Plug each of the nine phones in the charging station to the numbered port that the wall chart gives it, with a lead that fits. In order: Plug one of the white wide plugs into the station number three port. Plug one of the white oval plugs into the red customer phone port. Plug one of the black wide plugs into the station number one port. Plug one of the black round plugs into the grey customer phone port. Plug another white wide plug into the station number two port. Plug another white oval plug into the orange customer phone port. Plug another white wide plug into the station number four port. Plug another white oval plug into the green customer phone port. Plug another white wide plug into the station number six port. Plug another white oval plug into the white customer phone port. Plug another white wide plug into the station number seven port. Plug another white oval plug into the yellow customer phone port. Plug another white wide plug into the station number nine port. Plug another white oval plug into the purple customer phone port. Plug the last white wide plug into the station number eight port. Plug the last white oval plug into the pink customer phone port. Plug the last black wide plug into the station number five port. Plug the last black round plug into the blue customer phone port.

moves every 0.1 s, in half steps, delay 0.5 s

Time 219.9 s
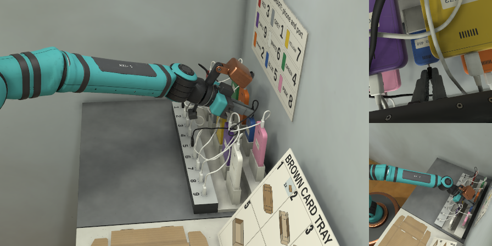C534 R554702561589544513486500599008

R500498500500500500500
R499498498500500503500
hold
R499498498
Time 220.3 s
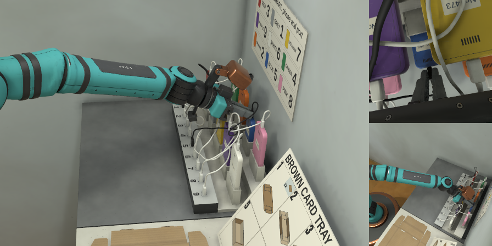C534 R554703561589544513486500599008

hold
hold
R499498498500500500514
R499500498500500500513
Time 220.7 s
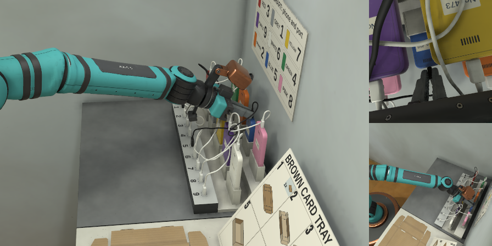C534 R554703561589544513486500599008

hold
hold
R494492499
R479476498500500503500
R458456493
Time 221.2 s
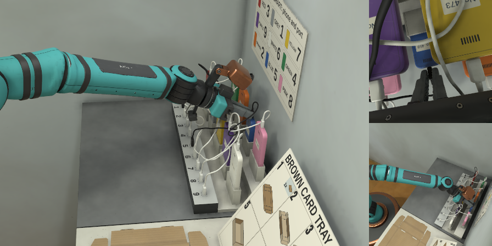C534 R554703561589545513486500599022

R440436491498500514500
R432424487497500524500
R420424490496500532540
R403432494495500535540
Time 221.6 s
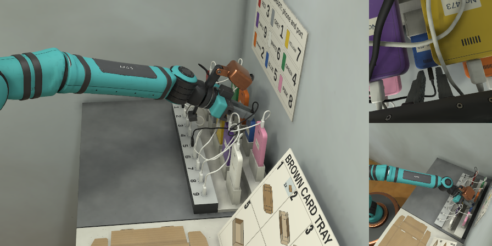C534 R554703561588545512486500599021

R382454499496500532540
R370476503497500527540
R366498504497500519535
R364508505497500517500
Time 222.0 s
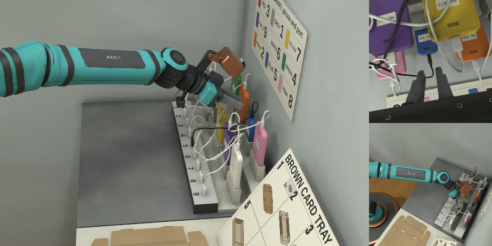C534 R542691559583555511486500599035

R365510506498500514500
R364510505499500516500
R365510506499500516500
R367510505497500517500
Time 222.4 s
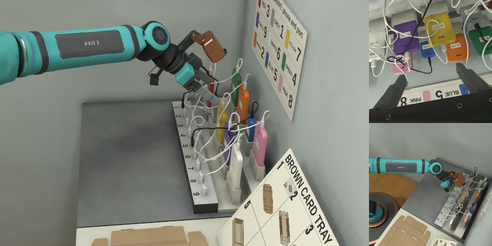C534 R520685559572569510486500599110

R374510505498500514500
R389508505496500512500
R412506503500500510500
R438504502499500508500
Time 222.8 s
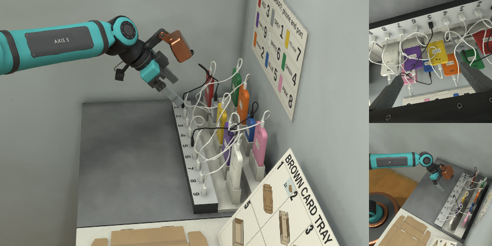C534 R496687560566575510486500599110

R463504499
R482502498
hold
hold
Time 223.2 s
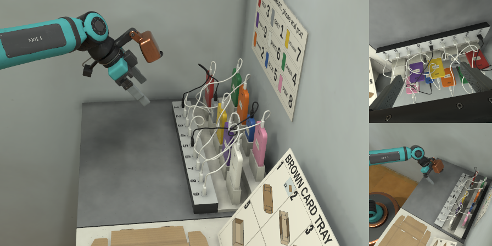C534 R476689562560580508486500599110

hold
hold
hold
hold
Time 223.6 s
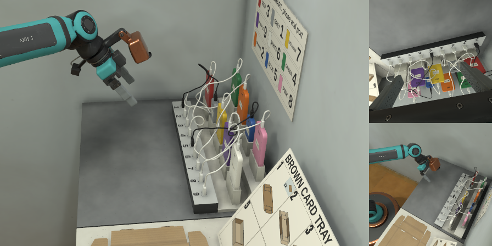C534 R471689562558581508486500599110

hold
hold
hold
hold
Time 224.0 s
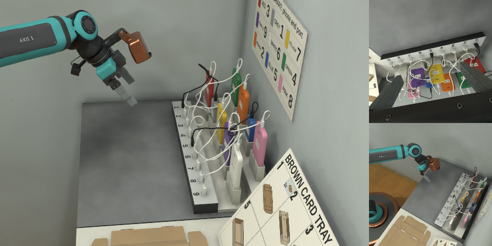C534 R471690562558581508486500599110

hold
hold
hold
hold
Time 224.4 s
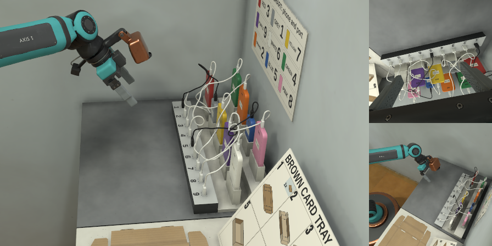C534 R471690562558581508486500599110

done
